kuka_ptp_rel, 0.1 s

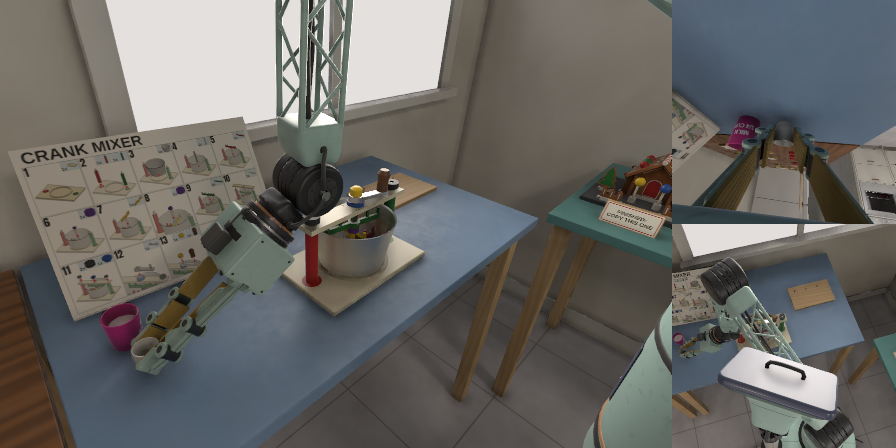R joints -43 55 123 123 50 3, 448 684 40, -11 77 -62, -99 -15 0, 35. Torso joints 150. Base. Camera -10 607 488, 78 -37 -51, -41 -91 3

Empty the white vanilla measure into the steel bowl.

PTP_REL {A1 0.00, A2 0.21, A3 -0.08, A4 0.08, A5 0.08, A6 -0.13}
GRIP(30.7)
